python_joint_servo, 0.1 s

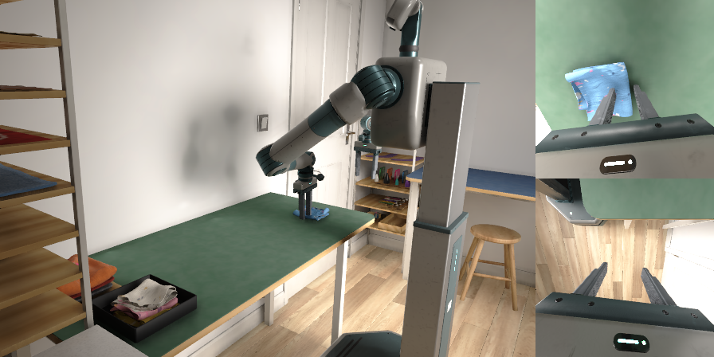R joints 78 82 -111 128 -113 65 -32, 368 -443 929, 0 1 -100, 99 -13 0, 79. L joints 52 10 -90 91 52 -80 83, 475 -65 794, 0 -8 -100, -1 100 -8, 43. Torso joints 856. Base. Camera -464 1469 1396, 58 -78 -24, -80 -61 2
right.servo_j([1.358, 1.437, -1.940, 2.236, -1.972, 1.137, -0.550])
right.gripper.move(0.079)
left.servo_j([0.904, 0.179, -1.573, 1.595, 0.914, -1.395, 1.457])
left.gripper.move(0.043)
torso.move(0.856)
base.move(0.000, 0.000, 0.000)

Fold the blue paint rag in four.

right.servo_j([1.358, 1.437, -1.940, 2.235, -1.971, 1.137, -0.551])
left.servo_j([0.899, 0.182, -1.570, 1.592, 0.915, -1.383, 1.450])
left.gripper.move(0.037)
